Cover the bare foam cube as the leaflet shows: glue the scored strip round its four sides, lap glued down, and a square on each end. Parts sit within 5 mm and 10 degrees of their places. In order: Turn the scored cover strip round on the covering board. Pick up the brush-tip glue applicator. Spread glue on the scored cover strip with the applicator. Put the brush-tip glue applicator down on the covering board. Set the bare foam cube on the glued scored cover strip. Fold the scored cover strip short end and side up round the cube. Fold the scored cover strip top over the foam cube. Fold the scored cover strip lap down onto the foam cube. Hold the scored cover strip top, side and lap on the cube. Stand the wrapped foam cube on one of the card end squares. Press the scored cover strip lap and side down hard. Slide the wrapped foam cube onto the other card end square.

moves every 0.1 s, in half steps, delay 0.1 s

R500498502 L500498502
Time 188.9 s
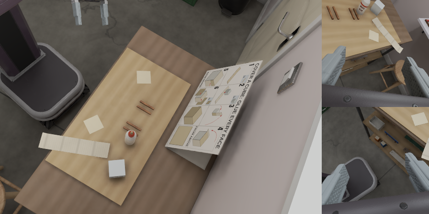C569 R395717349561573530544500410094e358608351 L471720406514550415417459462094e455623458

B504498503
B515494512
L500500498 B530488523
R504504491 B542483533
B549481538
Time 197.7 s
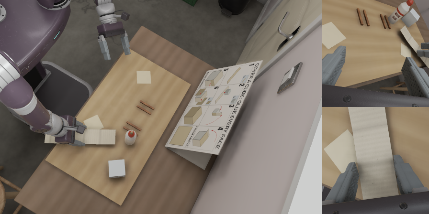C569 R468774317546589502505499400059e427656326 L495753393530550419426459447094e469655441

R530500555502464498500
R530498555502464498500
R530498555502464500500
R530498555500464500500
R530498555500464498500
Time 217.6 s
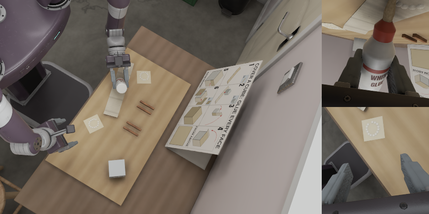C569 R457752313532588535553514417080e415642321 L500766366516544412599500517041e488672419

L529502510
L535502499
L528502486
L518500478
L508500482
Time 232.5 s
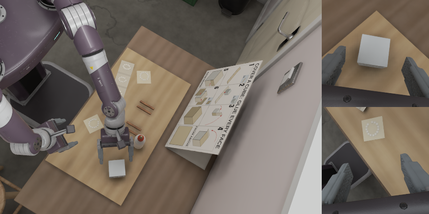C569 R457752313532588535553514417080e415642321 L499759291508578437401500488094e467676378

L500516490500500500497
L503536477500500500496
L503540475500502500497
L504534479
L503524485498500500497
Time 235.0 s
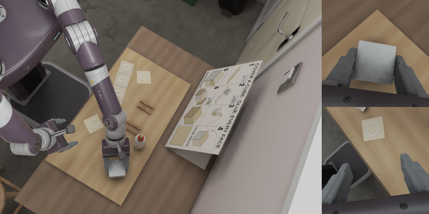C569 R457752313532588535553514417080e415642321 L500770284507578438401500489061e468690373

L498498502
hold
hold
L500472510
L501444522
L501426551504502499500
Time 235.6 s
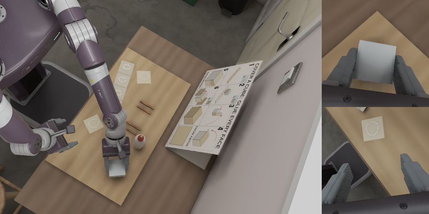C569 R457752313532588535553514417080e415642321 L501766284507578438401500489059e468688374

L501426580510506498500
L504436602514510499500
L504452614516512501500
L503466620516514501500
L502474622515514503500
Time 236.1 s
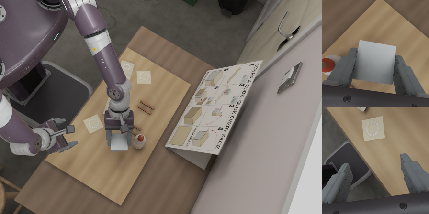C569 R457752313532588535553514417080e415642321 L501750308504583445400502496059e467664386

L502482624513514505500
L503488626511516504500
L502494624507516505500
L502498622504514507500
L502504622500514508500
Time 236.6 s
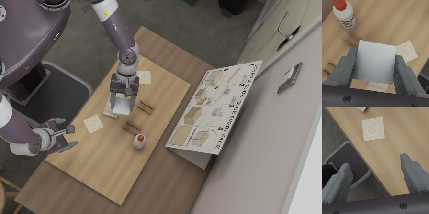C569 R457752313532588535553514417080e415642321 L502746341494587451400499509059e468650404

L502510622497514507500
L501516620495512503500
L503520618490512502500
L503528616488510503500
L503538610488508501500
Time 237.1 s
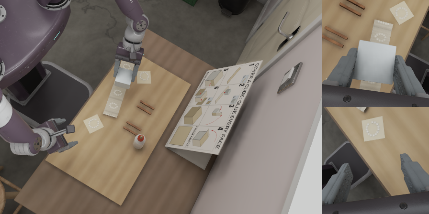C569 R457752313532588535553514417080e415642321 L503750372485583446402496521059e471647421

L503548591489506498500
L503554571491504498500
L501550543493502497500
L499542523
L498524509
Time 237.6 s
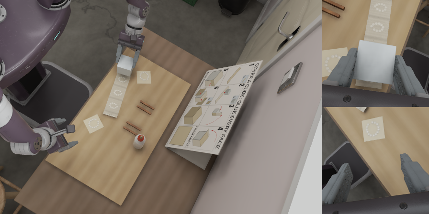C569 R457752313532588535553514417080e415642321 L503763391484577439403500525059e480656433

hold
hold
hold
L493498485
L488498466
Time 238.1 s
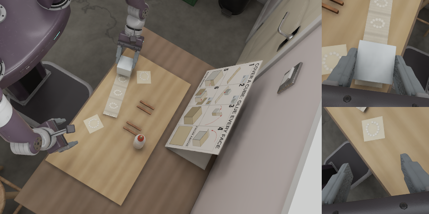C569 R457752313532588535553514417080e415642321 L503765391485578439403500524059e481658433

L486502456500500498500
L487508458
L491512469
L494512483500500500500
L497508495
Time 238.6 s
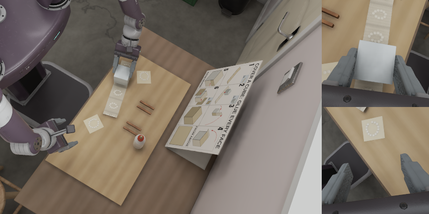C569 R457752313532588535553514417080e415642321 L501767381485578439403500525059e480659427

L498502498
hold
hold
L500500502
L500504502
L500504500498500500500
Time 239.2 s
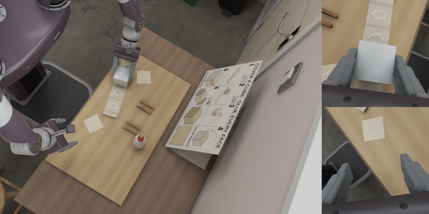C569 R457752313532588535553514417080e415642321 L500768380485578439403500525059e480660426

L500504500
hold
L498502502e507500496
L498502502
L498504502
